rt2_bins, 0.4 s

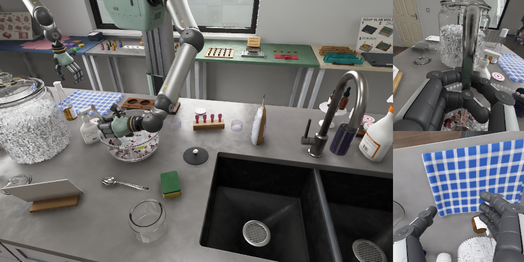R 399 -242 1057, 0 0 -100, -22 98 0, 78, tips 0 -50 145, 23 46 147, 0 46 147, -23 47 147. L 660 247 1060, 30 -93 -21, -95 -31 2, 0, tips 0 24 139, 23 22 117, 0 23 82, -23 27 109. Base. Camera 1113 936 1597, -69 -38 -62, -47 88 -3

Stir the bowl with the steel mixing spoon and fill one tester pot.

0 128 128 128 128 128 128 96 128 128 128 128 128 128 128 128 128 128 128 128 92 147 123 154 136 120 255 128 128 128 128 128 128 128 128 128 128 128 128 128 128 128
